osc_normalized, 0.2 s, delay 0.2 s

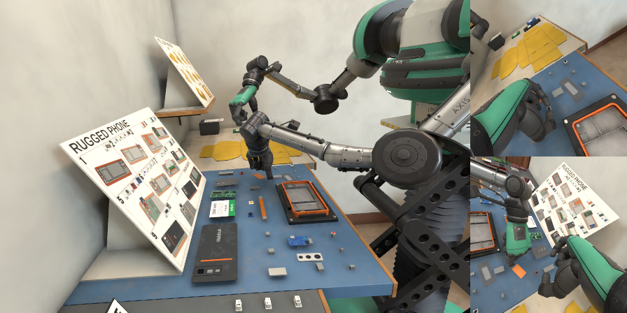R 467 -203 168, -11 11 -99, 74 67 -1, 22, tips 16 21 106, 17 73 107, 6 44 75, -10 40 66, -21 39 59. L 416 -103 21, -15 0 -99, 1 100 0, 2, tips 18 -34 107, 19 -57 108, 7 -44 66, -10 -41 59, -22 -41 54. Base. Camera 500 627 349, 2 -95 -32, -100 0 -8

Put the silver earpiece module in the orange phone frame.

[0.000, 0.000, 0.000, 0.000, 0.000, 0.000, 0.54, 0.000, 0.000, 0.000, 0.000, 0.000, 0.000, 0.000, 0.000, 0.000, 0.000, 0.000, 0.000, 0.000, 0.000, 0.000, -0.037, 0.115, 0.015, 0.002, 0.000, 0.218, 1.00, 0.000, 0.000, 0.000, 0.000, 0.000, 0.000, 0.000, 0.000, 0.000, 0.000, 0.000, 0.000, 0.000, 0.000, 0.000, 0.000, 0.000, 0.000]
